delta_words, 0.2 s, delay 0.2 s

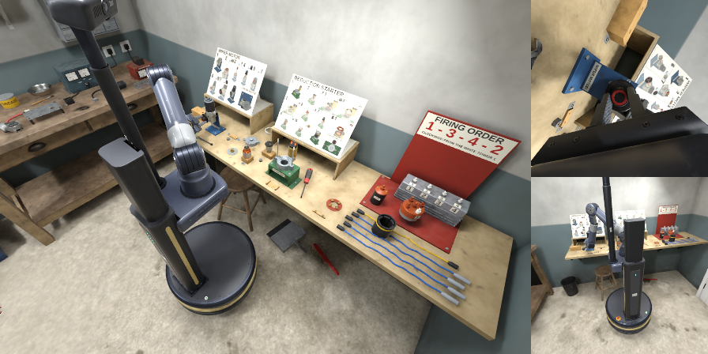R -384 837 1277, 42 25 87, -54 -71 46, 30. Base. Camera 1771, 0 73 69, 100 0 0

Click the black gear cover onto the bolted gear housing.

R right 2 away 3 tipaway 0 close 30 B500500500
